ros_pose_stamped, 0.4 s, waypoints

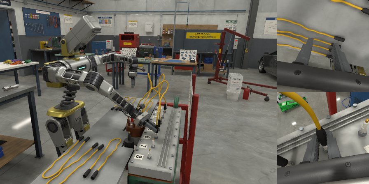R 655 -143 84, 87 -21 -44, -24 -97 -1, 17. L 362 360 194, 0 -1 -100, 11 -99 1, 40. Base. Camera 830 -1159 610, -26 92 -28, 96 27 2
right_pose: {position: {x: 0.6548, y: -0.1426, z: 0.0838}, orientation: {x: 0.843, y: -0.103, z: 0.524, w: 0.060}}
right_gripper: {position: 0.0168}
left_pose: {position: {x: 0.3623, y: 0.3598, z: 0.1941}, orientation: {x: 0.998, y: 0.056, z: 0.002, w: 0.004}}
left_gripper: {position: 0.0398}
base: {forward: 0.0000, left: 0.0000, turn_left: 0.000}

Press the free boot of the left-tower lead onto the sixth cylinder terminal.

right_pose: {position: {x: 0.6539, y: -0.1426, z: 0.0517}, orientation: {x: 0.847, y: -0.103, z: 0.518, w: 0.060}}
right_gripper: {position: 0.0003}
left_pose: {position: {x: 0.3630, y: 0.3599, z: 0.1939}, orientation: {x: 0.998, y: 0.056, z: 0.001, w: 0.004}}
base: {forward: 0.0001, left: -0.0001, turn_left: 0.000}
